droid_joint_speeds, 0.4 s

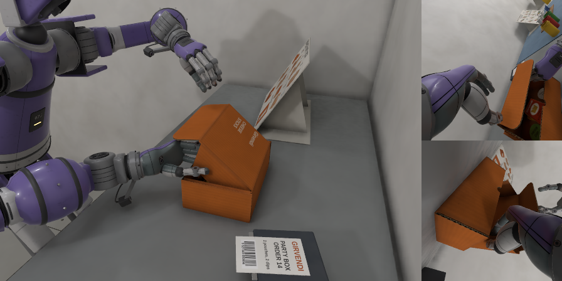R joints 80 50 -77 118 -46 -38 21, 592 -79 959, 99 -12 0, 12 98 15, 0, tips 15 43 123, 19 55 125, 4 57 125, -12 58 121. L joints 126 65 -82 131 54 -44 29, 526 109 1085, 56 -10 -82, -53 71 -46, 48, tips 15 -15 125, 21 -78 125, 4 -78 125, -12 -79 122. Torso joints 375. Base. Camera 794 -613 1336, -29 83 -47, 94 34 0

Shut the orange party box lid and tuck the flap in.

[-0.03, -0.01, 0.00, -0.03, -0.05, 0.01, 0.03, 1.00, 0.000, 0.000, 0.000, 0.000, 0.000, 0.000, 0.000, 0.000, 0.000, 0.000, 0.000, 0.000, 0.11, -0.73, 0.03, -0.28, 0.06, -0.83, 0.74, 0.50, 0.000, 0.000, 0.000, 0.000, 0.000, 0.000, 0.000, 0.000, 0.000, 0.000, 0.000, 0.000, 0.012, 0.000, 0.000, 0.000]
